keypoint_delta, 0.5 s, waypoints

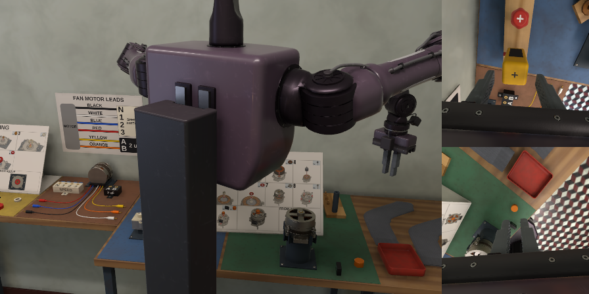R 511 489 1126, 0 100 0, 59 0 -81, 15. L -249 558 1570, 0 100 0, -2 0 -100, 62. Base. Camera 1606, 0 35 94, 100 0 0

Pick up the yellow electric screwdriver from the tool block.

R500500500500500500500500500 L499528501501500500501500500 B500501500
